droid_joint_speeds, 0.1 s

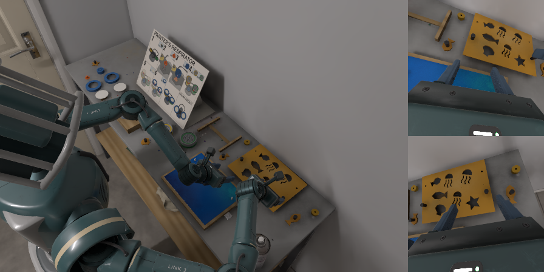R joints 84 55 -98 95 -128 49 57, 612 -287 96, 65 3 -76, 1 -100 -3, 88. L joints 90 -10 -118 78 -138 69 114, 549 -110 63, 76 -1 -65, 4 -100 7, 70. Torso joints 421. Base. Camera 92 -572 1049, 39 51 -77, 79 -62 0

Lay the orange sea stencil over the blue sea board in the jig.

[0.00, -0.01, 0.00, 0.00, 0.00, 0.01, 0.01, 0.20, 0.00, 0.01, 0.00, 0.01, 0.00, 0.00, 0.01, 0.36, 0.000, 0.026, -0.027, 0.00]
